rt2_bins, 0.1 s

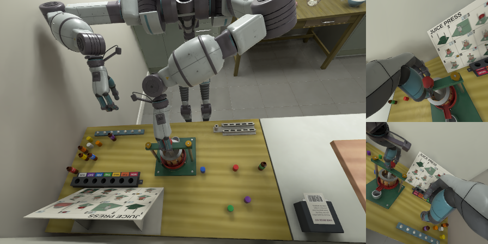R 539 -352 346, -1 0 -100, 100 -2 -1, 40, tips 21 28 153, 34 89 155, 9 88 154. L 706 -109 255, 0 1 -100, -98 -19 0, 38, tips 22 -32 153, 34 -90 154, 9 -90 154. Base. Camera 1045 53 899, -55 -11 -82, -2 99 -13

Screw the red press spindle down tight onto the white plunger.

0 128 128 128 128 128 128 168 128 128 128 128 128 128 128 128 128 128 128 128 128 128 92 205 128 128 128 128 128 128 128 128 128 128 128 128
